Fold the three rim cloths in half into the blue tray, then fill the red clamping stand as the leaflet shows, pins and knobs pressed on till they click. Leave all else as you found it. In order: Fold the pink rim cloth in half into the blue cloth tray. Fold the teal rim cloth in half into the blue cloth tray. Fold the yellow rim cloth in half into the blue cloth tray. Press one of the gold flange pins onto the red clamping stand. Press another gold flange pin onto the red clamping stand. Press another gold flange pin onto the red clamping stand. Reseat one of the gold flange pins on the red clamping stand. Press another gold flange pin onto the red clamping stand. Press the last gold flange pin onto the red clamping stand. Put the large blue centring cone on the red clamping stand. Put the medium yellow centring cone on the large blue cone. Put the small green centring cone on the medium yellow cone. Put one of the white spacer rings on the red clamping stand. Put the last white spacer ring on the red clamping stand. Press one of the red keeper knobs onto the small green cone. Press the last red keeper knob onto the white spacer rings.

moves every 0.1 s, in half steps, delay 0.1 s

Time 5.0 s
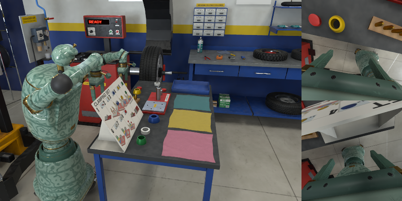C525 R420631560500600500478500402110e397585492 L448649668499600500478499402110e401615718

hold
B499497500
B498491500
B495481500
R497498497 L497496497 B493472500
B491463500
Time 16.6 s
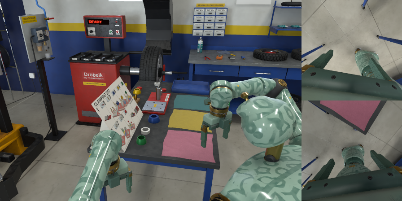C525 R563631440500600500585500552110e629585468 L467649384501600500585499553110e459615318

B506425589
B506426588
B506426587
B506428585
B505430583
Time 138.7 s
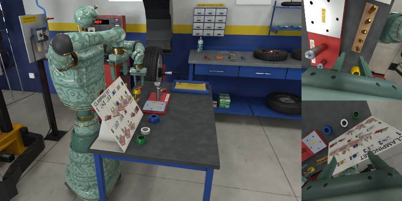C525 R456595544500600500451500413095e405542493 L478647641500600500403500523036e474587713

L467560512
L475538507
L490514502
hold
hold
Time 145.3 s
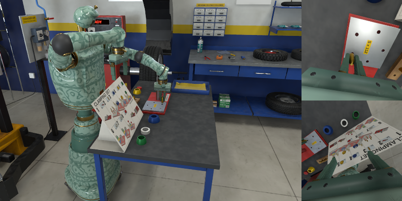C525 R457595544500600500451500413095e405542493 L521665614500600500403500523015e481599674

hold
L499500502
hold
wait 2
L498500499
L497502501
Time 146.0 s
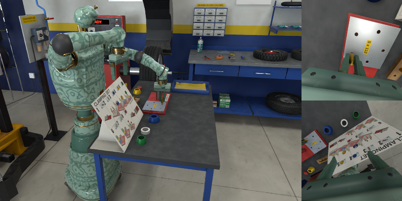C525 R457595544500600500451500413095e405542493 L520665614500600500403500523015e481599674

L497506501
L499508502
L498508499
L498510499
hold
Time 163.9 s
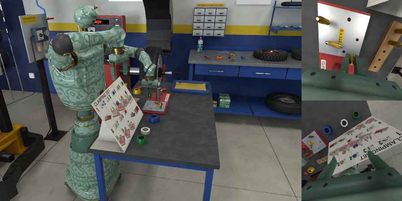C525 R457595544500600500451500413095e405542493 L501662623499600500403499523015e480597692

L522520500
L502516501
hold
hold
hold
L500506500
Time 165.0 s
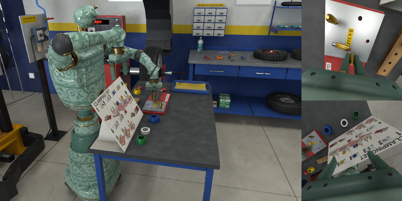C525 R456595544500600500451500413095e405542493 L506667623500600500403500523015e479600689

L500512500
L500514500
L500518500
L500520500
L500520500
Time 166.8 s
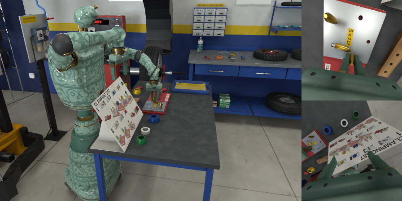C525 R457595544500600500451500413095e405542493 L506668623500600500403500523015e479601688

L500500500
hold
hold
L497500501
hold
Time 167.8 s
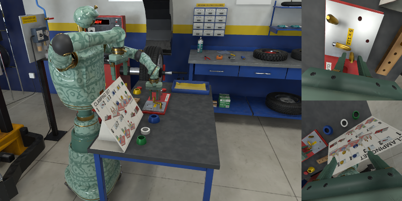C525 R457595544500600500451500413095e405542493 L506663623500600500403500523034e479600689

L496450472500500500515
L496462464
L497466466
L498478480
L499490493
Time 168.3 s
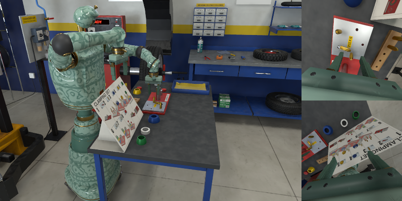C525 R457595544500600500451500413095e405542493 L505652615500600500403500523050e482592684

hold
hold
hold
L502500501500486500497
L504502500500470500496
L504502500500464500500
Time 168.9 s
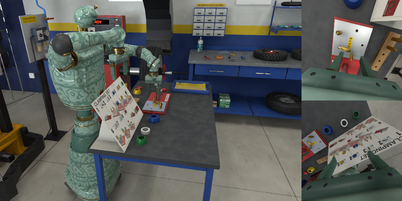C525 R456595544500600500451500413095e405542493 L506651615500600500402500519049e483591683

L504502500500464500500
L506502502500464500500
L506504502500464500496
L506504502500464500500
L504502500500464500500
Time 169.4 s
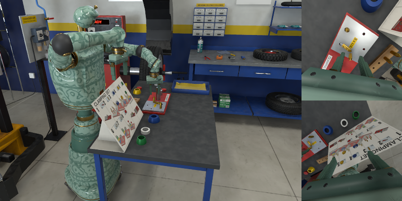C525 R456595544500600500451500413095e405542493 L507652615500600500401500487042e483590683

L504500500500464500500
L504502500500464500496
L506502500500464500500
L506502502500464500500
L504502502500464500500
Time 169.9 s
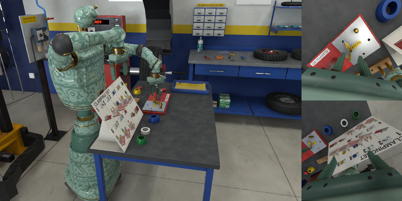C525 R456595544500600500451500413095e405542493 L509653615500600500411500455038e483589682

L504502500500464500497
L504502500500464500500
L504502500500464500500
L504508502498464499500
L506512500498464499496
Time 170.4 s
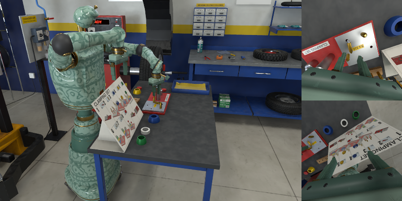C525 R457595544500600500451500413095e405542493 L510654615500600501430501429035e484588681

L506514502500462500500
L504514500500462500500
L504516500500464500500
L504514502500466500500
L504508502500478500500
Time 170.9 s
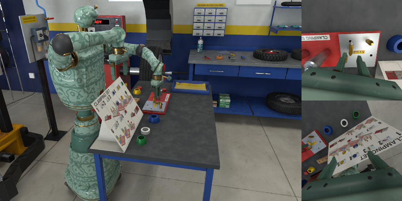C525 R457595544500600500451500413095e405542493 L512658615500600500457500410031e483589680

hold
hold
hold
L504532502500498500500
L507560503
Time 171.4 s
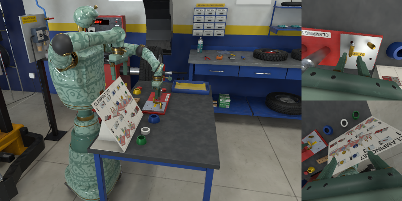C525 R456595544500600500451500413095e405542493 L512659615500600500466500406031e483589680

L506558502500498500500
L502534501
L500522500
L498518499
L500512500
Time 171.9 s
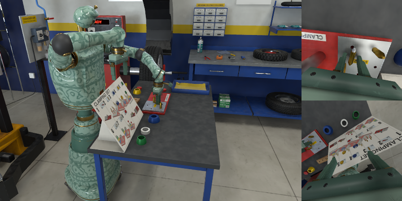C525 R456595544500600500451500413095e405542493 L513670616500600501468501405031e482595677

hold
hold
L500500500500500500468
hold
hold
hold
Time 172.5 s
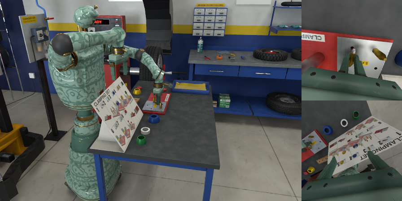C525 R456595544500600500451500413095e405542493 L513671616500600501468500405015e482596677

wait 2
L498494499
L497490497500498500500
L494490484500494500500
L487494473500490500500
L486496466500488500500
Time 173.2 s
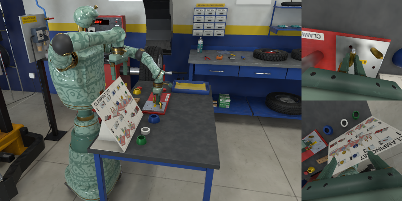C525 R457595544500600500451500413095e405542493 L513670614500600501470500405015e482596676

L487498469498486499500
L491504479
L497510492
L499508497500500500500
hold
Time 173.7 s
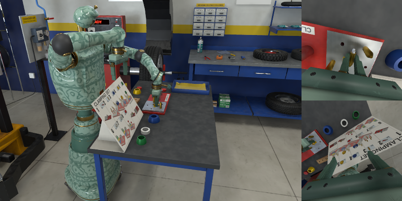C525 R457595544500600500451500413095e405542493 L511671608500600500477500403015e482596671

hold
hold
L499500502500500500512
hold
hold
hold
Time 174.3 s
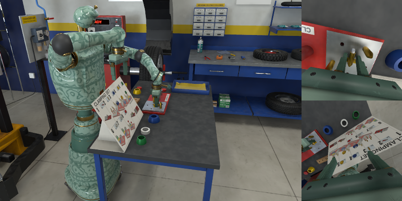C525 R456595544500600500451500413095e405542493 L511671608500600500477500403027e482596671

hold
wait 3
L500498500497500486500
L502496501495500472500
L502496501491500464500
L500494500491500464500
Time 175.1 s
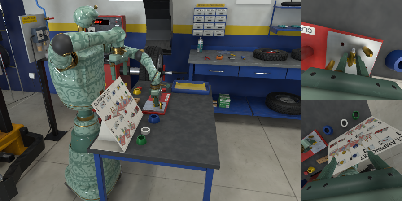C525 R456595544500600500451500413095e405542493 L511671608510600499477501403027e482596674

L501494498491500466500
L501496498491500466500
L500496500491500464500
L500496500491500464500
L500496500491500464500
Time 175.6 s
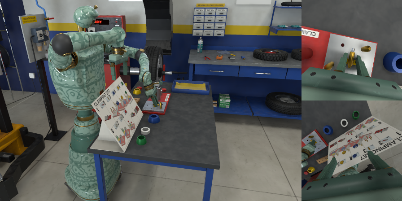C525 R457595544500600500451500413095e405542493 L511670608540591491477500403027e481597681

L500496500492500466500
L500498500493500465500
L500496500492500466500
L497498501494500478500
hold
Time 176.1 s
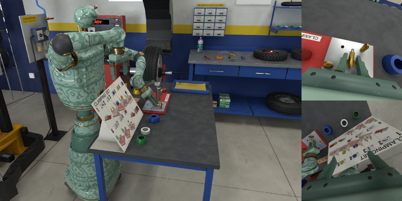C525 R457595544500600500451500413095e405542493 L511669608566574485477500403027e479604684

hold
hold
L500500500
L500502500500500500473
hold
hold
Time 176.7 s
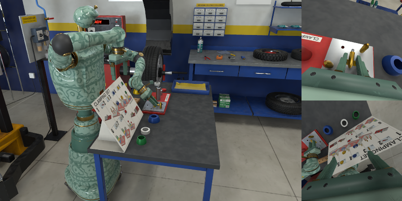C525 R456595544500600500451500413095e405542493 L511670608569571484477500403019e478605684

hold
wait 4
L499474502
L499446502e510472508
L500432500e513462510
L498436499503502499500
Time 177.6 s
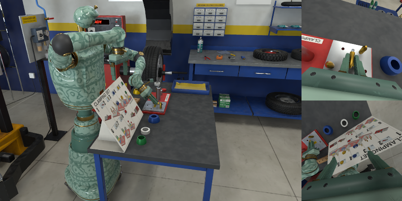C525 R457595544500600500451500413095e405542493 L511665608569571484477500403015e479602685

L498458499510510498500
L497482501519518495500
L497496501525524493500
L496496500525526493500
L496496500524526495500
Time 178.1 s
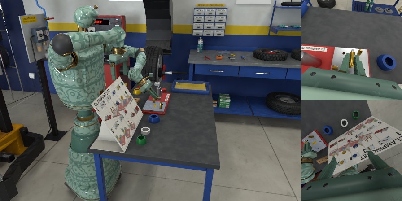C525 R457595544500600500451500413095e405542493 L511656608569571484466512407015e481596685

L496498500524524495500
L497498501526524494500e506478490
L497498501526526494500
L496496500524526495500
L496496500524524495500
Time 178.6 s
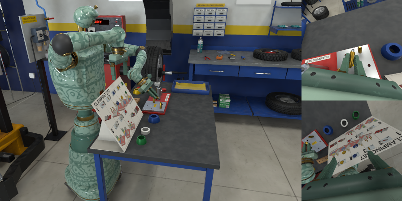C525 R457595544500600500451500413095e405542493 L510655608569571484448534422015e483591684

L496498500525524493500
L496496500525526493500
L495496502526526496500
L497496503526524496500e505476489
L497498501525524493500
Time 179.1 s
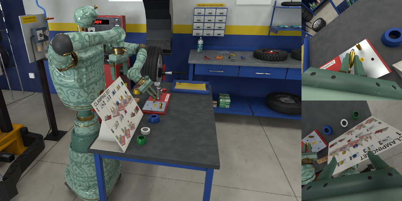C525 R457595544500600500451500413095e405542493 L509655608569571484434552445015e484587682

L496498500525526493500
L496498500524526495500
L496496500524524495500
L496496500525524493500
L496496500526526494500
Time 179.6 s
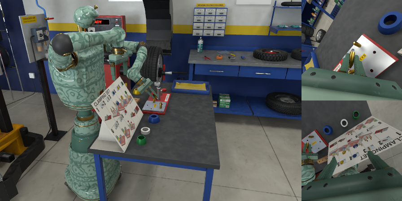C525 R457595544500600500451500413095e405542493 L509654609569571484428564474015e484582680

L497496501526526494500
L497498501524526495500e501476487
L495498502524524495500
L495496502525524493500
L496498500526524494500
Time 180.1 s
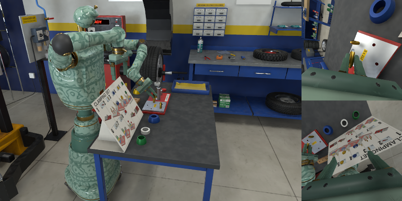C525 R457595544500600500451500413095e405542493 L508654609569571484429570506015e485577677

L496498500524524495500
L497500501514516497500
L497498501
hold
hold
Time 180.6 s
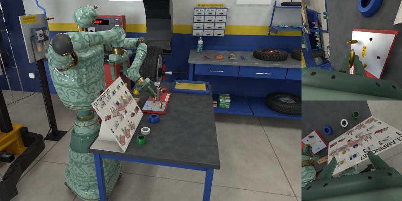C525 R456595544500600500451500413095e405542493 L507654609569571484435570529015e485574675

L498498499510510498500
L496498500519520495500
L495498502525524493500e500492494
L495500502526526494500e500506500
L496500500526526494500
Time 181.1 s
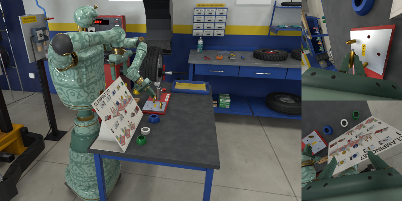C525 R456595544500600500451500413095e405542493 L507654609569570484441568543015e485573674

L496498500525526493500
L496498500524524495500e500500500
L495498502524524495500e501508509
L497500503525526493500
L495498502525526493500
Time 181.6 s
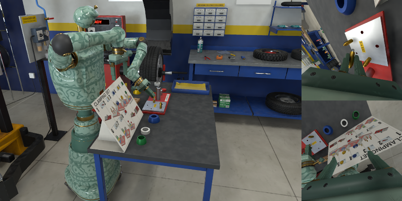C525 R456595544500600500451500413095e405542493 L505654609569571484457557570015e485573675

L496498500525526493500e500498500
L496498500524524495500e500510506
L495500502524524495500
L495498502525526493500
L496500500525526493500e501500498
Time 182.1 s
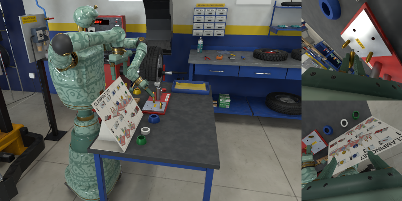C525 R457595544500600500451500413095e405542493 L505654609569571484478541588015e485573675

L496498500526524496500e500510504
L495500502526524496500
L495498502525526493500
L495498502525526493500e500500500
L496498500525526493500e500506504
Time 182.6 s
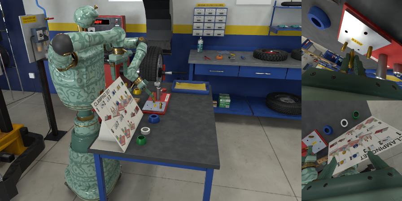C525 R457595544500600500451500413095e405542493 L503654610569571484502520598015e485573674

L496500500524524495500
L490500502522524494500
L465508507514516497500
L443522511e499540497
L451540508e498568504
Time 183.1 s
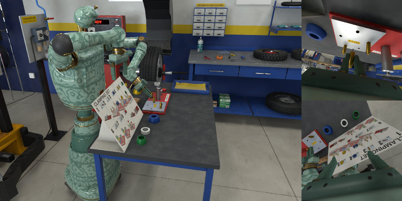C525 R457595544500600500451500413095e405542493 L500654610569571483523501597015e485572673

L476548505e496564500
L492534503
L497512501
hold
hold
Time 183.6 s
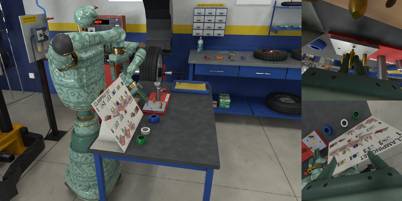C525 R457595544500600500451500413095e405542493 L494663611569571484523500597015e484583673

hold
L502508501e498514504
L501516503501500498500e497526507
L501514503e495528511
L502506501e496522514
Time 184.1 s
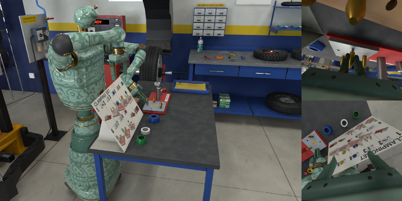C525 R457595544500600500451500413095e405542493 L494665612569571484523500597015e484586674

L500504500
L500506500
L500506500
L500508500
hold
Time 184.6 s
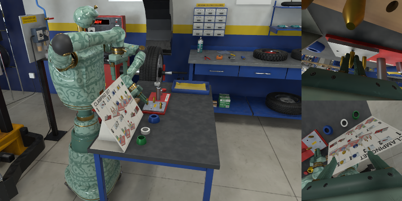C525 R456595544500600500451500413095e405542493 L494666612569570484523500597015e484589676

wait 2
L500504500
hold
L500506500
hold
L500508500
hold
L502508501
hold
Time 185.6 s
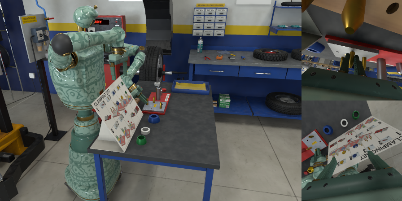C525 R456595544500600500451500413095e405542493 L494667612570570484523500597015e483590675

hold
L502510501
L502512501
L502514501
L503514499
L500510500
L500512500
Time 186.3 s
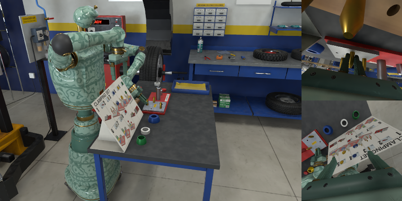C525 R456595544500600500451500413095e405542493 L494668612570570484523500597015e483591675

hold
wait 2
L500516500
hold
L500518500
hold
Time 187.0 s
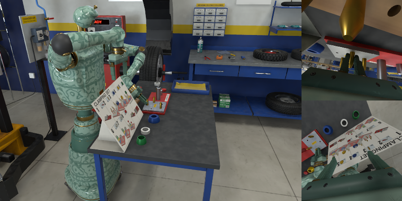C525 R456594544500600500451500413095e405542493 L494668612570569484523500597015e483591675

hold
L500512500
L500506500
L498500499
L497496501
hold
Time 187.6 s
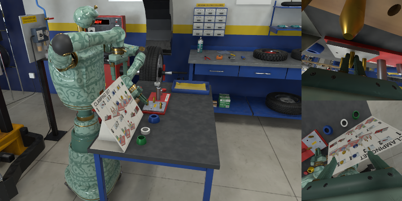C525 R456595544500600500451500413095e405542493 L494668612570570484523500597015e483591675

hold
hold
hold
L497498501500500500519
hold
L497500501
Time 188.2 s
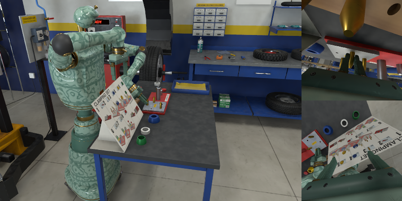C525 R457595544500600500451500413095e405542493 L494668612569570484523500597029e483590676

hold
hold
hold
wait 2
L500476500
L500454500
